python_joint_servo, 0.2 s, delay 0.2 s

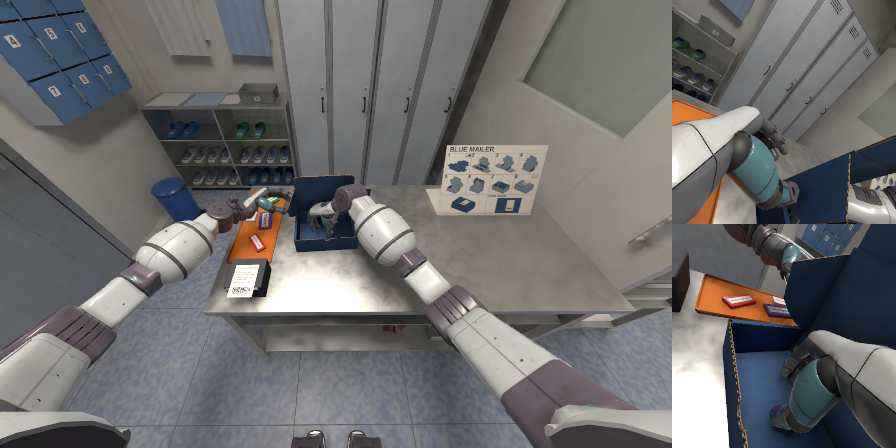R joints 46 12 -39 78 44 -66 -20, 731 60 824, -4 2 -100, 59 80 -1, 46, tips 22 24 153, 30 93 155, 5 89 155. L joints 43 42 -43 76 123 -28 0, 787 188 924, 7 -93 -35, -100 -7 -1, 48, tips 22 -23 153, 30 -91 154, 6 -91 154. Torso joints 554. Base. Head 0 48. Camera 126 0 1532, 67 0 -74, 0 -100 0
right.servo_j([0.805, 0.201, -0.678, 1.356, 0.776, -1.156, -0.349])
right.gripper.move(0.046)
right.move_thumb(0.022, 0.024, 0.153)
right.move_index(0.030, 0.093, 0.155)
right.move_middle(0.005, 0.089, 0.155)
left.servo_j([0.749, 0.734, -0.757, 1.331, 2.153, -0.481, -0.001])
left.gripper.move(0.048)
left.move_thumb(0.022, -0.023, 0.153)
left.move_index(0.030, -0.091, 0.154)
left.move_middle(0.006, -0.091, 0.154)
torso.move(0.554)
base.move(0.000, 0.000, 0.000)
head.move(-0.001, 0.835)

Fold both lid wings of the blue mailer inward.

right.servo_j([0.814, 0.189, -0.685, 1.305, 0.779, -1.168, -0.350])
right.gripper.move(0.050)
right.move_thumb(0.022, 0.023, 0.154)
right.move_index(0.030, 0.091, 0.154)
right.move_middle(0.005, 0.098, 0.156)
left.servo_j([0.747, 0.728, -0.787, 1.368, 2.119, -0.433, 0.041])
left.gripper.move(0.051)
left.move_thumb(0.022, -0.019, 0.154)
head.move(0.001, 0.835)
